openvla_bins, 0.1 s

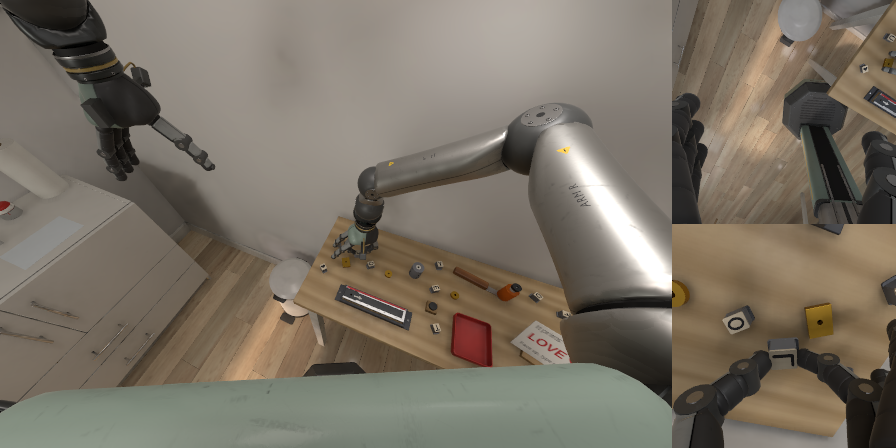R 78 92 759, -3 60 80, -100 -3 -1, 17, tips 0 -19 145, 23 86 142, 0 16 147, -23 82 143. L -319 -112 419, 0 61 79, 100 -4 3, 126, tips 0 76 145, 23 -74 147, 0 -74 147, -23 -74 147. Base. Camera 726, 0 -61 -79

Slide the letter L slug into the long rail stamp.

125 138 119 127 108 105 5 128 128 128 128 128 128 128 128 128 128 128 128 128 128 128 128 128 128 255 128 128 128 128 128 128 128 128 128 128 128 128 128 128 128
